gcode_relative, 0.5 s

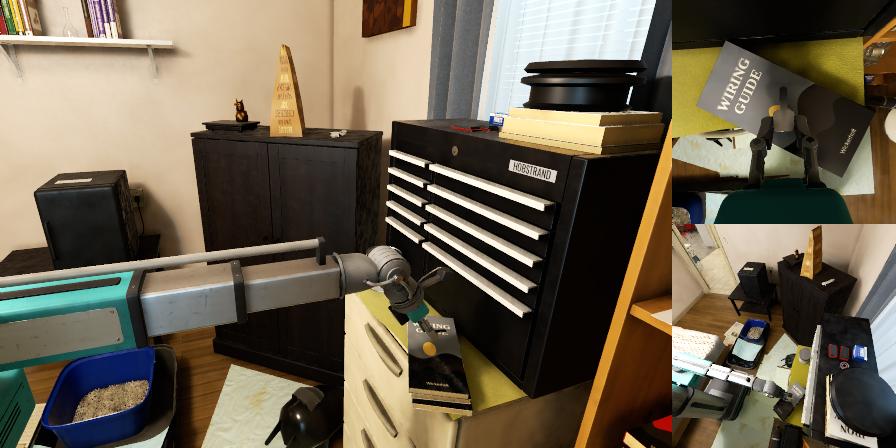R 31 -857 90, 0 -53 -85, -100 1 0, 22. Camera -549 -442 583, 88 -32 -35, -34 -94 0

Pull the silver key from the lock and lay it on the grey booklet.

G91 G1 X0.3 Y0.7 Z-17.4 A-0.1 B0.0 C0.0 S12.4
